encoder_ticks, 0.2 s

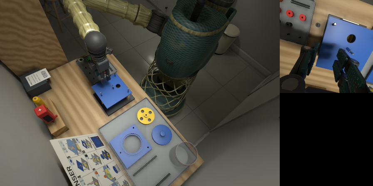R joints 118 52 84 115 113 97 -100, 619 -193 174, 0 1 -100, 27 96 1, 44. Torso joints 473. Camera 916 192 879, -42 -22 -88, -60 80 9
3388,2636,3008,3359,3333,3151,907,44,473

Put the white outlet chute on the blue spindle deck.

3380,2704,3006,3384,3314,3167,867,44,473
